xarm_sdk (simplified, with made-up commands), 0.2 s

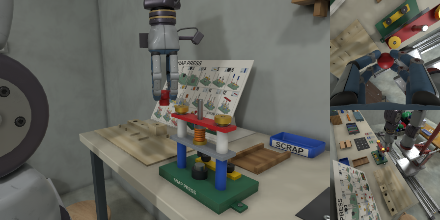R 646 127 1021, 0 0 -100, -52 -85 0, 19, tips 19 -16 146, 18 19 146, -18 20 146, -18 -18 146. Camera 325 -316 1104, 57 79 -22, 81 -59 -2
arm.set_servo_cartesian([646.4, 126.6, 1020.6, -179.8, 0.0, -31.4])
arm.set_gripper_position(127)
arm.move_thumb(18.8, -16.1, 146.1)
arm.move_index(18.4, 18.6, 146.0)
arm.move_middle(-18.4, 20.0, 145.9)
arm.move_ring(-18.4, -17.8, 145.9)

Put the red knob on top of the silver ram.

arm.set_servo_cartesian([654.7, 82.6, 1049.5, -179.9, 0.0, -31.0])
arm.set_gripper_position(26)
arm.move_thumb(18.6, -5.0, 141.4)
arm.move_index(18.4, 1.1, 139.3)
arm.move_middle(-18.4, 3.4, 140.0)
arm.move_ring(-18.4, -2.0, 140.1)
